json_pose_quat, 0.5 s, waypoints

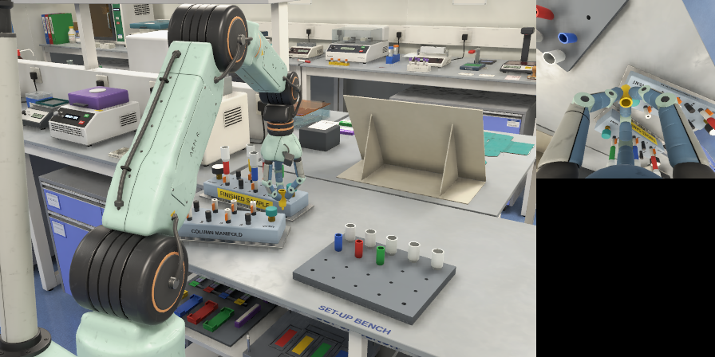R 526 141 147, 0 0 -100, -27 96 0, 11, tips 0 -13 146, 12 7 146, -13 7 146. Base. Camera -403 -520 635, 74 56 -37, 59 -81 -4
{"arm": {"position": [0.526, 0.141, 0.147], "rotation": [0.001, -0.138, 0.990, 0.000], "gripper": 0.011, "thumb": [0.000, -0.013, 0.146], "index": [0.012, 0.007, 0.146], "middle": [-0.013, 0.007, 0.146]}, "base": [0.000, 0.000, 0.000]}

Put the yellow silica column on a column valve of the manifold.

{"arm": {"position": [0.515, 0.314, 0.157], "rotation": [0.001, -0.139, 0.990, 0.003], "gripper": 0.000, "thumb": [0.000, 0.002, 0.138], "index": [-0.008, -0.005, 0.133], "middle": [0.006, -0.003, 0.134]}}
